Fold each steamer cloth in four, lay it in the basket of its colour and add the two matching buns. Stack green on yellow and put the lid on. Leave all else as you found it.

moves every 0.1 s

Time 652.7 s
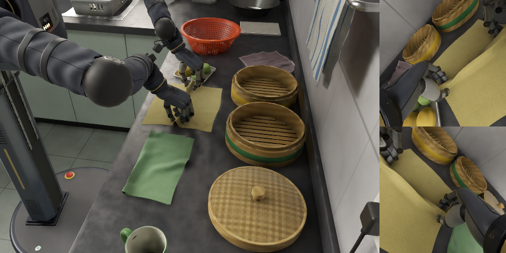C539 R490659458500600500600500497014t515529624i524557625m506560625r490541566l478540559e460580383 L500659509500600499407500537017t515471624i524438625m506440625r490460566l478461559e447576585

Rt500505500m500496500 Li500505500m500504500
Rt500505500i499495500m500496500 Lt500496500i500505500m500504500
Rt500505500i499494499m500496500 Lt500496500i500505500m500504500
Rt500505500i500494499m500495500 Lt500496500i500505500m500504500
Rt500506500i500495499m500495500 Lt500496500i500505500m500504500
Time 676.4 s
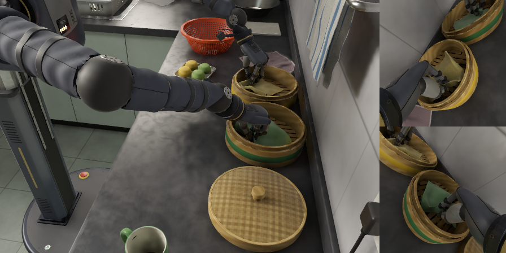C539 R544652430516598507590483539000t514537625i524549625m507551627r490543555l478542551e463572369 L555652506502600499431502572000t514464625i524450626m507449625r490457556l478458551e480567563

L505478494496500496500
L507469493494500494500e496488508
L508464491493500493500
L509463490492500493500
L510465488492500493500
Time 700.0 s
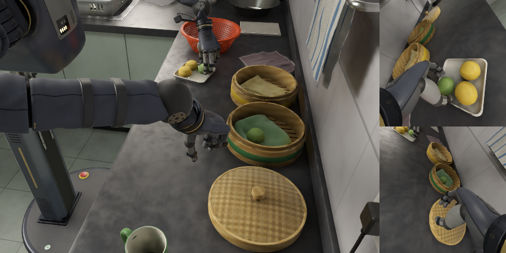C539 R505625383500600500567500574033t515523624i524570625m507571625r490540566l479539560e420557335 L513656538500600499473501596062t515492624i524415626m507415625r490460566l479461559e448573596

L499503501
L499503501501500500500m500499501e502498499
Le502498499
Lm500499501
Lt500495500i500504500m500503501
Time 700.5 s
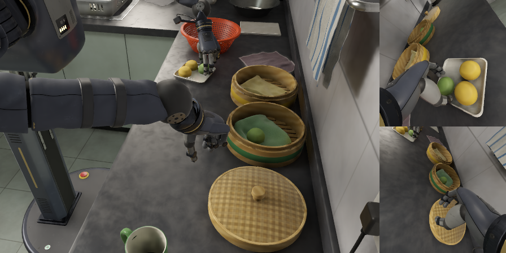C539 R505625383500600501567500574033t515523624i524570625m507571625r490540566l479539560e420557335 L513656538501600499474501596062t515492624i524415626m507415625r490460566l479461559e448572596

Lt500487500i500512500m500512501
hold
Lt500489500i500512500m500512500
L500501501t500499500i500501500m500501500
Lt500493499i499503499m499502499r500500499l500500499
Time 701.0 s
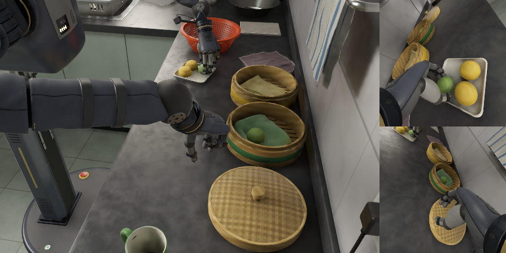C539 R505625383500600501567500574033t515523624i524570625m507571625r490540566l479539560e420557335 L513656538501600500474501596045t515484625i524425626m507423626r490460566l479461559e448572596

Li499502499r500500497l500500498
Lt501491499i499505499m500505499l501500497
L500499500m500505499r500500497
L500491500t501493499r500499498l501499498
L500479500r500499498
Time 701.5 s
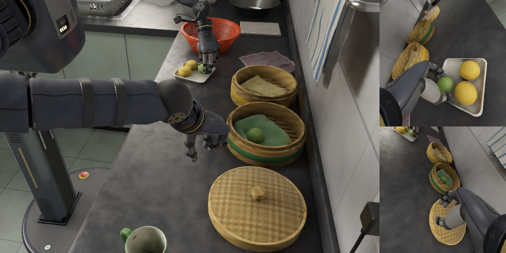C539 R505625383500600500567500574033t515523624i524570625m507571625r490540566l479539560e420557335 L513655538500600500474500596043t515483624i524425625m506424625r490460562l479461556e448572596

L500466500
L500458498
L504458490500498500500e499487502
L510463479500497500500e508488496
L515476467500495501500t500492499l500500499e519492489
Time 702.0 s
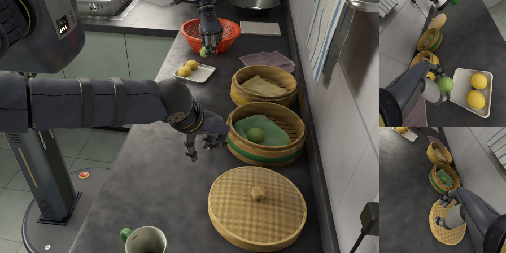C539 R505624383500600500567500574033t515523624i524570625m507571625r490540566l479539560e420557335 L515635534501600500471500596042t515482624i524425625m506424625r490459561l479460556e446565598

L519490458500493501500e527493483
L521497455500492500500e531493479
L521498454500492499500e532495476
L520499454500492500500e532495473
L520499454499492500500e532491469
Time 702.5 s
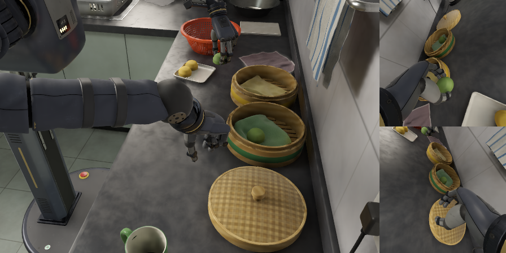C539 R505624383500600500567500574033t515523624i524570625m507571625r490540566l479539560e420557335 L526632509500600500458500591041t515482624i524425625m506424625r490459561l479460555e464562585

L520500454499492499500e530491467
L521499454500492499500
L521498454500492499500
L520499455500492500500
L520500455500492500500
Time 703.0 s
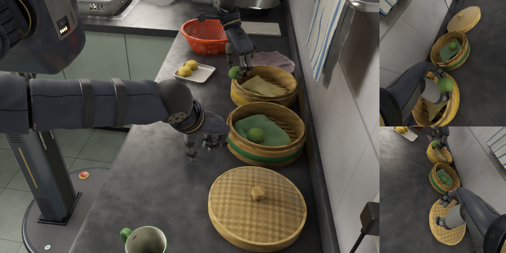C539 R505624383500600500567500574033t515523624i524570625m507571625r490540566l479539560e420558335 L538631484499600500444500583041t515481624i524426625m506424625r490459561l479460555e479559565

L521500454500492499500e520495455
L521499454500492499500e517494453
L520499455500492499500
L520500455500492499500
L521500455500492499500
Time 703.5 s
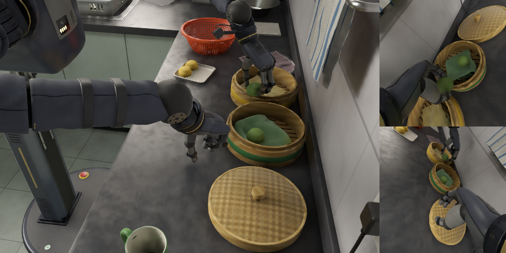C539 R505625383500600500567500574033t515523624i524570625m507571625r490540566l479539560e420557335 L549631458500600500432500574041t515481624i524426625m506425625r490459561l479460555e488558538

L521501456500492500500
L518504459500493500500t499493499i500505500m500504499e501513449
L512511473500495499500e499512463
L506516489e498511482
L502512499
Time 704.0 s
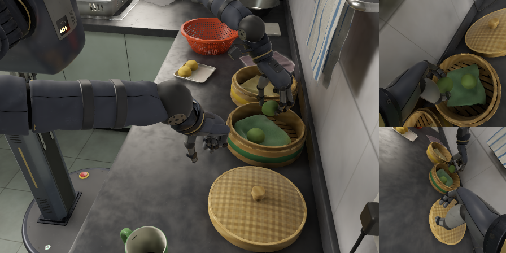C539 R505625383500600501567500574033t515523624i524570625m507571625r490540566l479539560e420558335 L557635441500600500425500566040t514481624i524426626m506425625r490459561l479460555e489565516

hold
hold
hold
L499511500
L499522501t502492499m500504499
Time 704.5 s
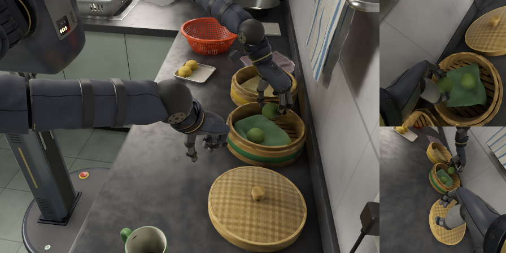C539 R505625383500600501567500574033t515523624i524570625m507571625r490540566l479539560e420558335 L557637441500600500425500566040t514481624i524427626m506425625r490459561l479460555e489567516

L499526501t502490499i499505499m500506499r500499499
L500523500
L500520500t501488498i499507499m500506499r500499498l500499498
L500517500
L500509500
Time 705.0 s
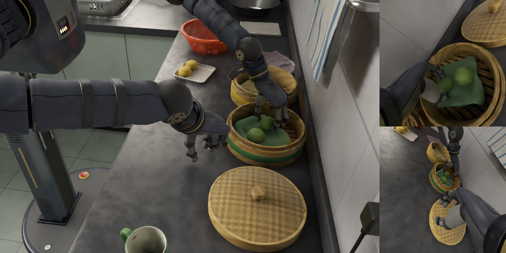C539 R505625383500600500567500574033t515523624i524570625m507571625r490540566l479539560e420558335 L557650441500600500425500566038t515480624i524427626m506426625r490458559l478459553e488575513

L499503500t501487498m500506499r500500499
hold
Lt501485497i499508498m500508498r500499498l500500499
hold
hold
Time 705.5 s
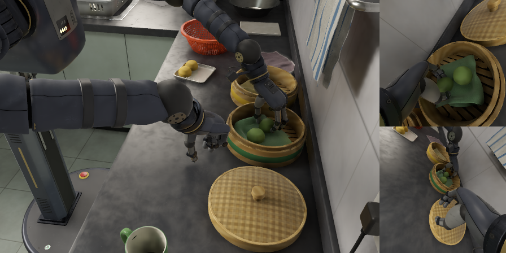C539 R505625383500600500567500574033t515523624i524570625m507571625r490540566l479539560e420558335 L557651441500600500425500566037t515480624i523428626m507427626r490458557l478459552e488576513

Lt501488498i500506499m500506499
L500499500t500496500i500502500m500502500
L500498500t500501500i500499500m500499500r500500501
L500497500t500503500i500497500m500497500
L500489500t500503500i500496500m500496500
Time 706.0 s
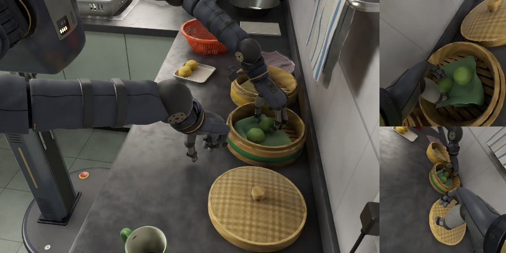C539 R505625383500600500567500574033t515523624i524570625m507571625r490540566l479539560e420558335 L557651441500600500425500566040t515481625i524427626m507425626r490457557l478459552e488575513

L500478500t500504500i500495500m500496500e502482504
L499467502t500511500i500488500m500489500r500500502l500500502e503474508
L496461505500501500500r500503504l501502505e503472516
L488466517500503501500r500503504e502471530
L479475529500504501500r500501503l500500503
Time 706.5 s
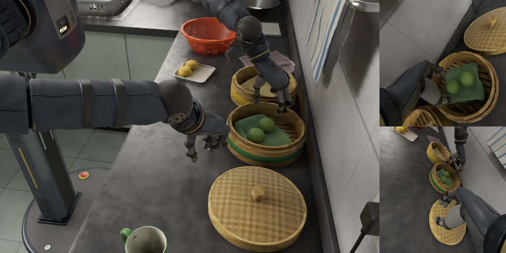C539 R505625383500600501567500574033t515523624i524570625m507571625r490540566l479539560e420557335 L554634444500600500427500568063t514492625i524414626m507414626r490460561l479461556e489562521

L472488538500505500500r500500502l500500503
L469497542500506500500r500500502l500500502
L467501543500506501500r500500502
L467502543500506501500r500500502l500500501e486490550
L467503543500507501500r500500502e483492548
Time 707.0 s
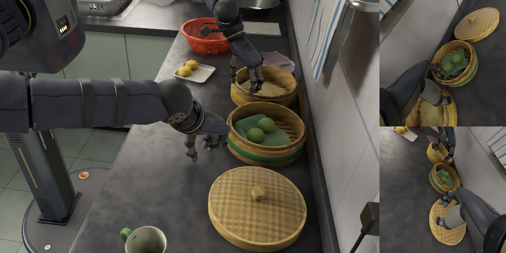C539 R505625383500600501567500574033t515523624i524570625m507571625r490540566l479539560e420557335 L538631466501600500434501575065t514493624i524414626m507413626r490460564l478461559e485552549

L468502543500507501500e481494545
L468502544501506501500
L467502544500506501500
L467503543500506501500
L467503543500507501500e466514546
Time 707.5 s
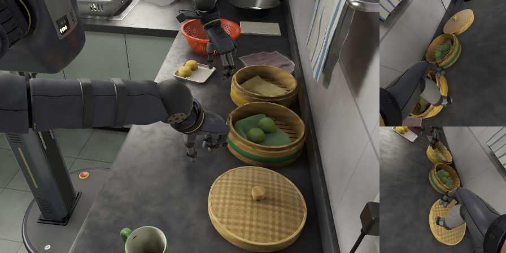C539 R505625383500600501567500574033t515523624i524570625m507571625r490540566l479539560e420557335 L522632488501600499442501582065t514493624i524414626m507413626r490460566l478461559e472551575

L467502543501507501500
L468502544501506501500
L468502544500506500500
L467503544500506501500
L468503543500507501500
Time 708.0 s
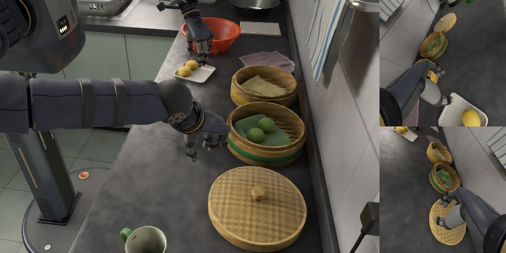C539 R505625383500600501567500574033t515523624i524570625m507571625r490540566l479539560e420557335 L502633514501600499453501588065t514493624i524414626m507413626r490460566l478461559e448559597

L469506542500507501500
L474519535501505501500
L481531526501504501500
L490532515
L497526505
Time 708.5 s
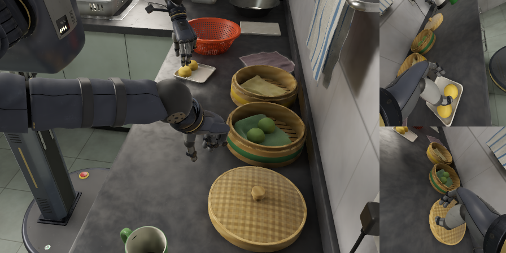C539 R505624383500600500567500574033t515523624i524570625m507571625r490540566l479539560e420557335 L490643530500600500461500592065t514493624i524414626m507413626r490460566l478461559e431565604

L500514501
L500504500
hold
hold
L505503504500500499500
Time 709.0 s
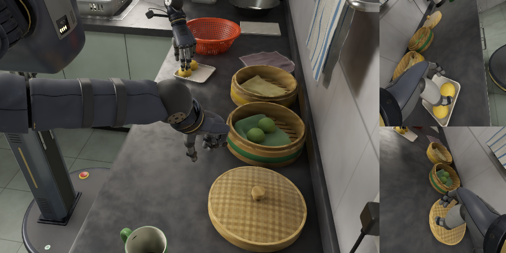C539 R505624383500600500567500574033t515523624i524570625m507571625r490540566l479539560e420557335 L490647530500600500461500592065t514493624i524414626m507413626r490460566l478461559e432565604

L510507507
L509512505
L505516503
L502517502
L500514501
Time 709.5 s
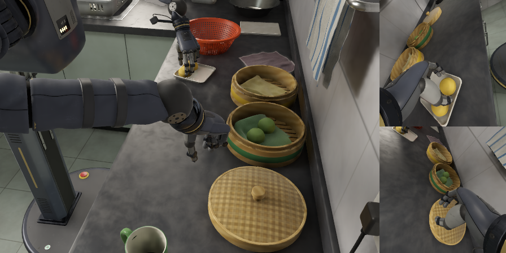C539 R505625383500600500567500574033t515523624i524570625m507571625r490540566l479539560e420557335 L494654532500600500461500592065t514493624i524414626m507413626r490460566l478461559e436566602

L500508500
hold
hold
Lt501496500i500504500m499504500
Lt501488500i500511500m499512500
Li500511500m500512500
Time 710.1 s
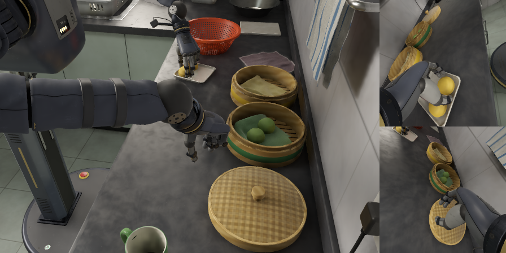C539 R505625383500600500567500574033t515523624i524570625m507571625r490540566l479539560e420557335 L494656532500600500461500592057t515490624i524417626m506417626r490460566l478461559e437567602

Lt500489500i500512500m500513499
Li500506500m500503499
Lt500500499i500501500
L499501500t500493499i499502499m500504499r500500499l501500499
Lm500504499r500500497l501500498
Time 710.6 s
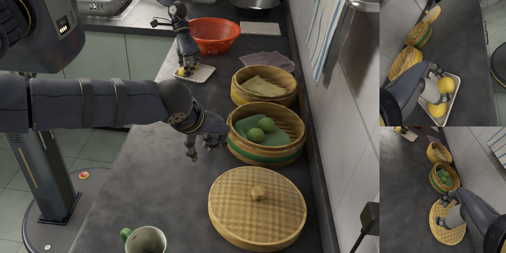C539 R505625383500600500567500574033t515523624i524570625m507571625r490540566l479539560e420557335 L494656532500600500461500592043t515484624i524425625m506425625r490460565l479461559e437567602

Lt500492499i499504499m500505499
L500500500r500500497l500500497
L500498500t501493499
L500490500r499499498l500499498
L500478500
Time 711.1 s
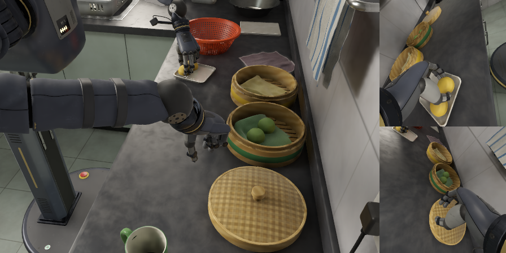C539 R505625383500600500567500574033t515523624i524570625m507571625r490540566l479539560e420557335 L494653532500600500461500592042t515483624i523426625m506426625r490459561l479460555e436567602

L500465500
L502458499
L510458493500498500500
L520464486500497500500
L532478480500496501500
